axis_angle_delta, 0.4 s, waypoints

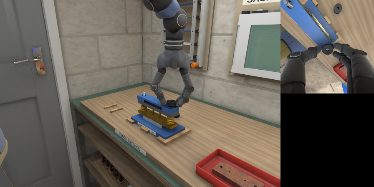R 748 0 924, -1 0 -100, 92 -39 -1, 36, tips 0 -30 177, 15 29 178, -15 29 178. Camera 450 -556 1170, 29 90 -34, 95 -32 -2

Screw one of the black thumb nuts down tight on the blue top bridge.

position: 0.0 0.1 0.0; rotation: 0.11 0.11 -0.99 0.5; gripper: 2.4; thumb: 0.0 0.5 0.0; index: 0.0 -0.7 0.0; middle: 0.0 -0.8 0.0
